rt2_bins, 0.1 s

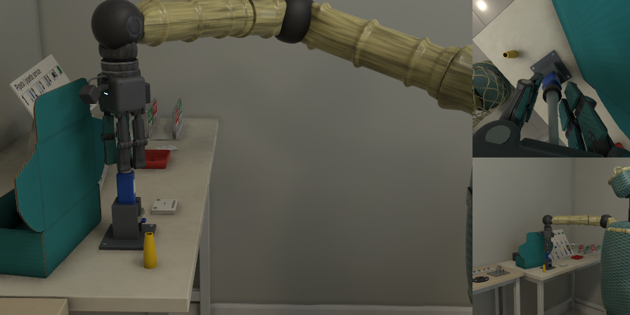R 791 -29 162, 0 0 -100, 73 -69 0, 39. Camera 436 925 485, 15 -94 -31, -99 -16 1

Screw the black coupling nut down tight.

0 128 128 128 128 128 128 255
